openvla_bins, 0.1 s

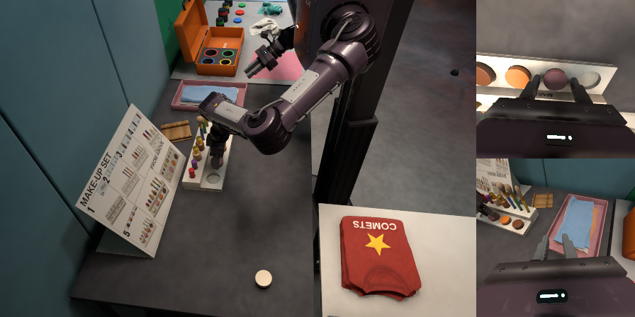R 43 -360 1393, -76 58 27, -30 -70 65, 26. L -76 3 1242, -10 66 75, -13 74 -66, 62. Base. Camera 963, -3 -67 -74

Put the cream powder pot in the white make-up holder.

128 128 128 128 128 128 61 129 124 122 128 128 128 144 128 128 128
